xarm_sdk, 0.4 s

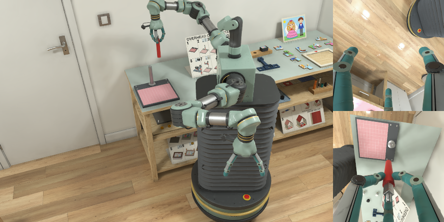R 474 -441 349, 0 0 -100, -5 -100 0, 18, tips 0 -17 145, 15 9 145, -15 9 146. L 49 607 253, 0 0 -100, 0 -100 0, 142, tips 0 82 147, 71 -41 147, -71 -41 147. Base. Camera 239 1524 1216, 9 -80 -59, -100 -6 -7
right.set_servo_cartesian([473.9, -441.1, 349.5, 179.8, -0.1, -3.0])
right.set_gripper_position(109)
right.move_thumb(0.0, -16.8, 145.3)
right.move_index(14.6, 8.9, 145.4)
right.move_middle(-15.2, 8.7, 145.8)
left.set_servo_cartesian([48.8, 607.2, 252.8, 179.9, 0.1, 0.0])
left.set_gripper_position(850)
left.move_thumb(0.0, 82.0, 146.6)
left.move_index(71.1, -41.0, 146.5)
left.move_middle(-71.1, -41.0, 146.5)
base.move(0.0, 0.0, 0.0)

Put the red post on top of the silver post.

right.set_servo_cartesian([515.5, -434.7, 337.1, 179.9, 0.0, 19.1])
right.set_gripper_position(23)
right.move_thumb(0.0, 4.2, 133.5)
right.move_index(-11.4, -5.8, 127.1)
right.move_middle(12.3, -7.7, 126.3)
left.set_servo_cartesian([48.6, 607.2, 252.8, 179.9, 0.2, 0.0])
base.move(0.1, 0.1, 0.0)
